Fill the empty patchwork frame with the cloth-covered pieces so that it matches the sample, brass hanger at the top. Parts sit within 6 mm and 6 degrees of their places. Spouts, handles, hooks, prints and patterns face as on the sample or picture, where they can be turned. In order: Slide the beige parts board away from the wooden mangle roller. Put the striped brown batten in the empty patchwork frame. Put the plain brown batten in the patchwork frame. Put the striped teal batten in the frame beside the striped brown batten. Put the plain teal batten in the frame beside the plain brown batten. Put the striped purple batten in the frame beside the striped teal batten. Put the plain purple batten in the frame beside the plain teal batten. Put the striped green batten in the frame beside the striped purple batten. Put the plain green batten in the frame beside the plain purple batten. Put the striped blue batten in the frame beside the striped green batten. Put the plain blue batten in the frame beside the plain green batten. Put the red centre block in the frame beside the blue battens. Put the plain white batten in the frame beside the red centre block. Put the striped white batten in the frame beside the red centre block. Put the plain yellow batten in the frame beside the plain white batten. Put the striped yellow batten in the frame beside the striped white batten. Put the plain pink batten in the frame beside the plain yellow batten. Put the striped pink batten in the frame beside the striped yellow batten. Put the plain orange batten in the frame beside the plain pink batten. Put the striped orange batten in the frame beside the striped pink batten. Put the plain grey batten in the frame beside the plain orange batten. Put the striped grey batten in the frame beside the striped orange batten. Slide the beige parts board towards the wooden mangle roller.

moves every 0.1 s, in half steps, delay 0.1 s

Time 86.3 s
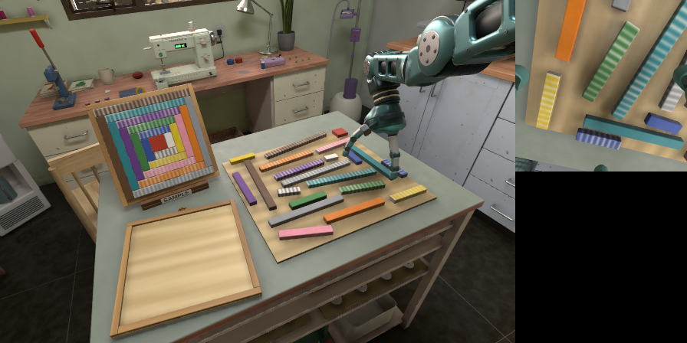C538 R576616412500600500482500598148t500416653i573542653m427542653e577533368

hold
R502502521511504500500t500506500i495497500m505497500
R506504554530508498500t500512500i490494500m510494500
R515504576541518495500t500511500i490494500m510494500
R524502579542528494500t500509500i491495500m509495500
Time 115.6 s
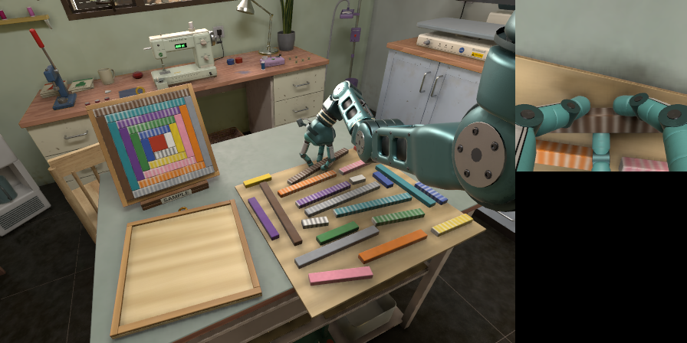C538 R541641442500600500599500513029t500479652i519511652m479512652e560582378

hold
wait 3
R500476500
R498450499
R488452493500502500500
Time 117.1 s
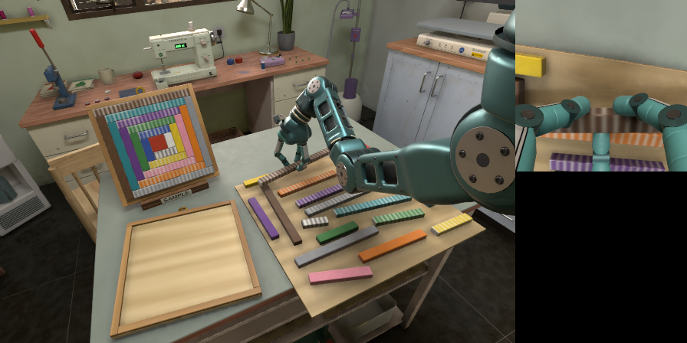C538 R517631428500600500600500504029t500479652i519511652m479512653e548595368

R402496445499508502500i496500499m507495497
R401498443499508502500i496500499m507495497
R401498443500510500500i496500499m507495497
R401498443500510500500i496500499m507494497
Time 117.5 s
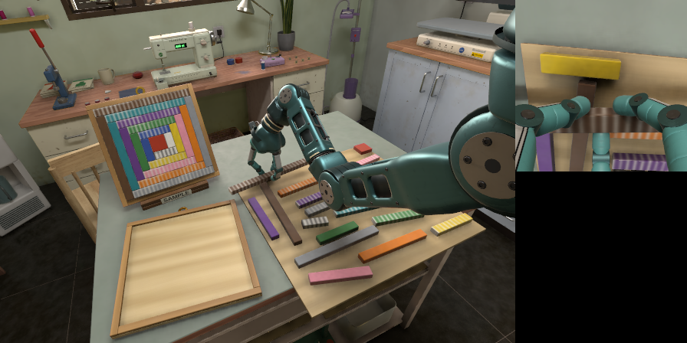C538 R497630417500600500600500498029t500479652i520511652m479512653e538599361

R402500445502510501500i496500499m507494497
R402500445500508500500i496500499m507494497
R403500444500510500500i496500499m507494497
R403498444499510502500i496500499m507494497
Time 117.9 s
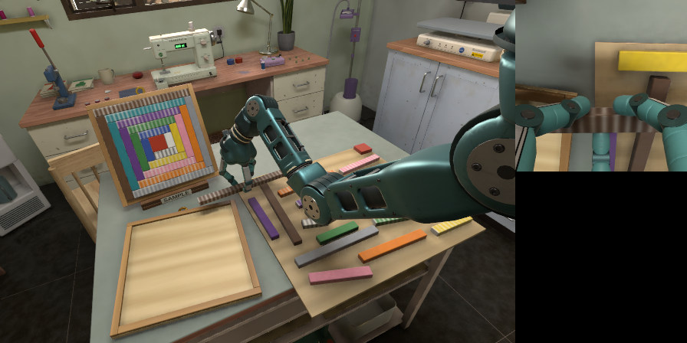C538 R475630404501600500599499490029t500479652i520511652m479512653e525600353

R403500444501510503500i496500499m507494497
R402498445502510501500i496500499m507494497
R402498445500512500500i496500499m507494497
R410500448500512500500i496500499m507494497
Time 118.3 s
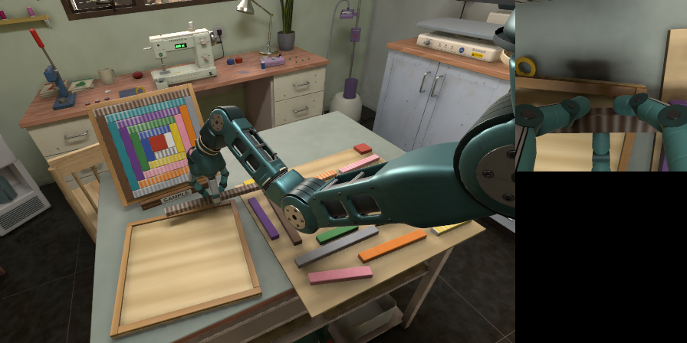C538 R455630393500600500598500482029t500479652i520511652m479512653e514597347

R420500454500512500500i496500499m507494497
R439500465502508501500i496500499m507494497
R459498476501506503500i496501499m507494497
R479500488i496501499m507494497
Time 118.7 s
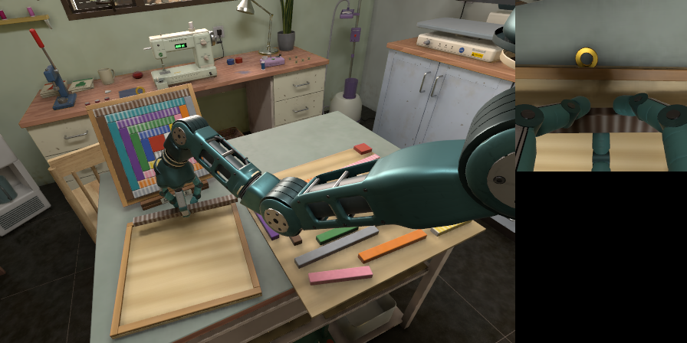C538 R440630384501600500597499475029t500479652i520511652m479512653e507593343

Ri496501499m507494497
Ri496501499m507494497
Ri496501499m507494497
R502502501i496501499m507494497
R502518501500502496500i496501499m507494497
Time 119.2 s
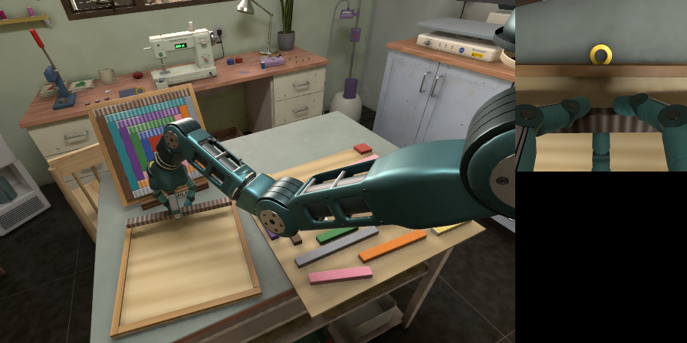C538 R438630383500600500597500474029t500479652i520511652m479512653e507593342

R502536501502502492500i496501499m507494497
R501540498i496501499m507494497
R500532500i496501499m507494497
R496518500i496501499m507494497
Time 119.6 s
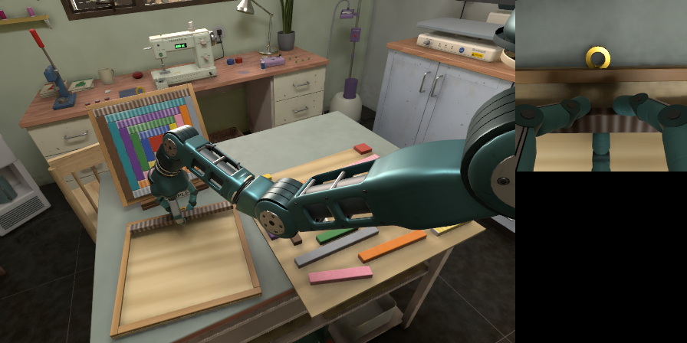C538 R438636383503600501596497474029t500479652i520511652m479512653e506593342

R492508498i496501499m507494497
R494508499498500503500i496501499m507494497
R498510499499502506500t500503499i497501499m505495498
R502508501t500501500i499500500m502498500
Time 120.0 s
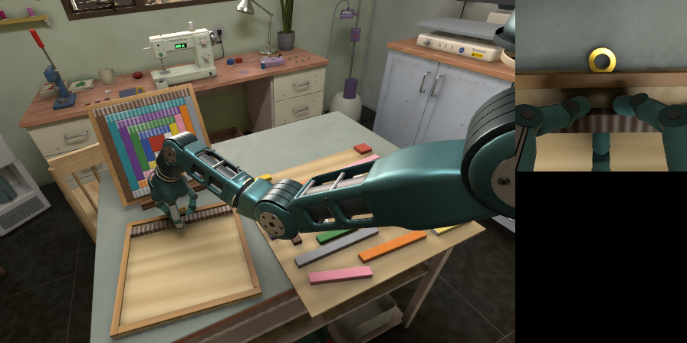C538 R437639383503600500596498474029t500479652i520511652m479512653e506593341

R501502498499500502500t500499500i501500500m499500500
R500500500t500499500i501501500m499501500
Rt500498500i502501500m499501500
Rt500497500i503502500m498501500
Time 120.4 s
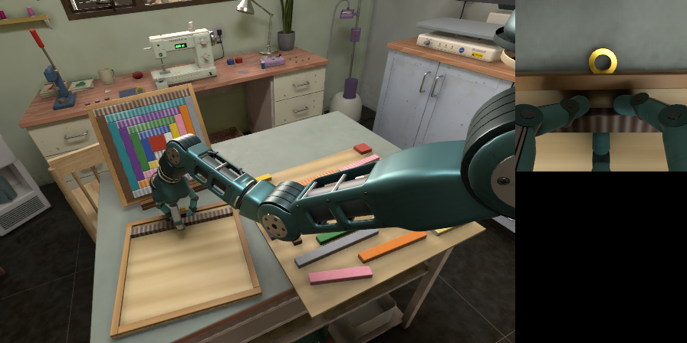C538 R437640383501600500596499473032t500477653i521512652m477513653e507594341

Rt500493500i505503500m496503500
Ri504502500m495503499
Rm497502499
Rm500500499
